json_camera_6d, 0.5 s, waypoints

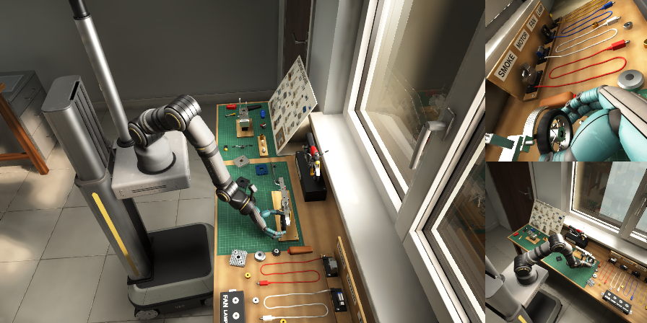R 133 211 1146, 95 9 31, 3 93 -37, 51, tips 13 8 104, 20 72 105, 5 71 106. Base. Camera 998, -5 -73 -68
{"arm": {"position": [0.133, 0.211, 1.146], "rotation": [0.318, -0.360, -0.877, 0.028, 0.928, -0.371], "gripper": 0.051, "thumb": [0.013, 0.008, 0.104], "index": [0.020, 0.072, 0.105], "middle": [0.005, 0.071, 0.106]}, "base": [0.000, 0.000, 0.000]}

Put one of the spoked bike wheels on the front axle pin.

{"arm": {"position": [0.142, 0.210, 1.147], "rotation": [0.312, -0.365, -0.877, 0.032, 0.927, -0.375], "gripper": 0.036, "thumb": [0.014, 0.031, 0.101], "index": [0.020, 0.061, 0.105], "middle": [0.004, 0.062, 0.103]}, "base": [0.000, 0.000, 0.000]}
